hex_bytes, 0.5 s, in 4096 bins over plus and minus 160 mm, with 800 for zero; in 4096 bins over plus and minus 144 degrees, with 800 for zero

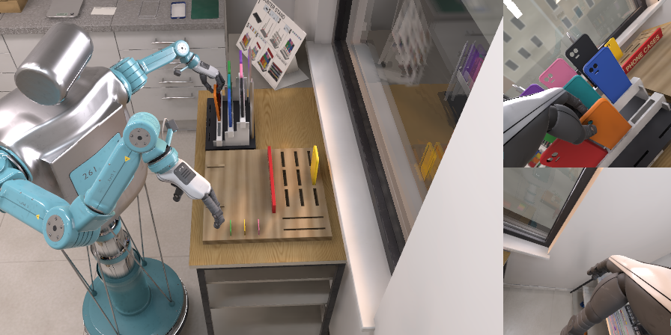R -123 859 646, 0 100 0, 84 0 -54, 96, tips 15 -12 123, 21 106 124, 4 106 125. L -165 1284 1580, 13 99 -4, -99 14 9, 7, tips 16 -42 123, 21 -65 124, 5 -63 123. Base. Camera 1466, 0 75 67, 100 0 0

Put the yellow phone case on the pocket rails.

8008008008008008000008008008008008008008008008008007FB7FA8107FF800D698008008007FD7A98048007A3814800800800
